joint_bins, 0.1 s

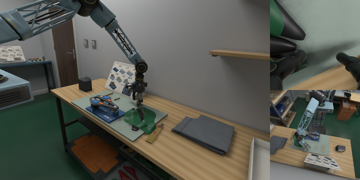R joints 7 58 -21 89 41 41 -104, 769 -239 62, 7 11 -99, 59 80 13, 61, tips 0 -30 178, 30 124 157, 0 55 178, -30 125 157. Torso joints 583. Base. Camera -36 -726 514, 79 50 -36, 55 -84 4

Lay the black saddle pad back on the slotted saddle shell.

126 126 124 131 126 128 133 102 128 128 128 128 128 128 128 128 128 128 128 128 128 128 128 128
